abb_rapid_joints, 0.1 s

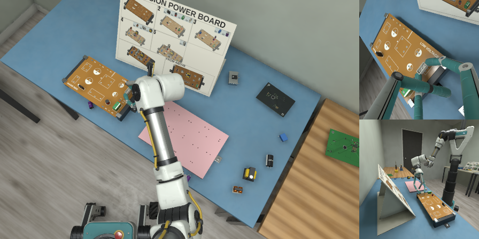R joints 14 17 -14 96 46 -74 135, 610 -123 72, 36 54 -76, -36 -68 -64, 50, tips 0 54 154, 18 11 200, -18 8 200. Torso joints 480. Base. Camera 160 -290 983, 34 -3 -94, -1 -100 3
MoveAbsJ [14.3,17.1,-14.3,96.3,46.0,-74.4,135.1], vmax, fine, tool0;
g_MoveTo 49.7;
Set_thumb [0.0,53.6,153.9];
Set_index [17.5,10.7,199.9];
Set_middle [-17.7,8.3,199.7];
Set_torso [480.0];
Set_base [0.0,0.0,0.0];

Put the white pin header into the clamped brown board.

MoveAbsJ [14.1,17.0,-14.0,95.6,46.6,-73.7,134.3], vmax, fine, tool0;
g_MoveTo 35.1;
Set_thumb [0.0,53.7,153.8];
Set_index [11.7,9.7,198.5];
Set_middle [-12.0,7.3,198.3];
Set_base [0.0,-0.2,0.0];
